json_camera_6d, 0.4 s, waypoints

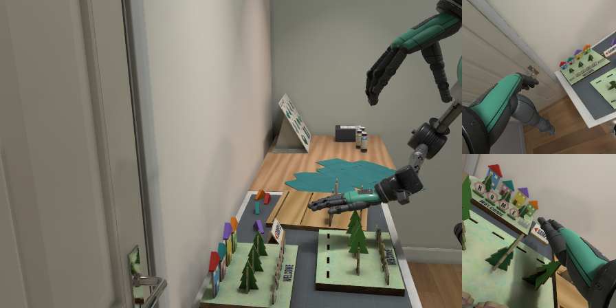R 317 208 1302, -33 89 31, -92 -38 10, 30, tips 57 103 74, 27 144 96, 4 153 102, -17 145 98, -40 123 85. L 301 -98 779, 4 97 25, 98 1 -19, 96, tips 15 12 123, 21 -106 124, 4 -106 125, -13 -107 122, -28 -104 102. Base. Camera 621, -4 -97 -25
{"right": {"position": [0.317, 0.208, 1.302], "rotation": [-0.207, 0.253, -0.945, -0.921, -0.377, 0.101], "gripper": 0.030, "thumb": [0.057, 0.103, 0.074], "index": [0.027, 0.144, 0.096], "middle": [0.004, 0.153, 0.102], "ring": [-0.017, 0.145, 0.098], "little": [-0.040, 0.123, 0.085]}, "left": {"position": [0.301, -0.098, 0.779], "rotation": [0.190, -0.254, 0.949, 0.981, 0.009, -0.194], "gripper": 0.096, "thumb": [0.015, 0.012, 0.123], "index": [0.021, -0.106, 0.124], "middle": [0.004, -0.106, 0.125], "ring": [-0.013, -0.107, 0.122], "little": [-0.028, -0.104, 0.102]}, "base": [0.000, 0.000, 0.000]}

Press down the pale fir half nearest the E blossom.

{"right": {"position": [0.317, 0.234, 1.309], "rotation": [-0.207, 0.251, -0.946, -0.920, -0.377, 0.102], "gripper": 0.030, "thumb": [0.056, 0.104, 0.074], "index": [0.027, 0.143, 0.097], "middle": [0.004, 0.153, 0.102], "ring": [-0.017, 0.145, 0.098], "little": [-0.040, 0.123, 0.085]}, "left": {"position": [0.301, -0.098, 0.779], "rotation": [0.190, -0.254, 0.948, 0.981, 0.009, -0.194], "gripper": 0.096, "thumb": [0.015, 0.012, 0.123], "index": [0.021, -0.106, 0.124], "middle": [0.004, -0.106, 0.125], "ring": [-0.013, -0.107, 0.122], "little": [-0.028, -0.104, 0.102]}, "base": [0.000, 0.000, 0.000]}
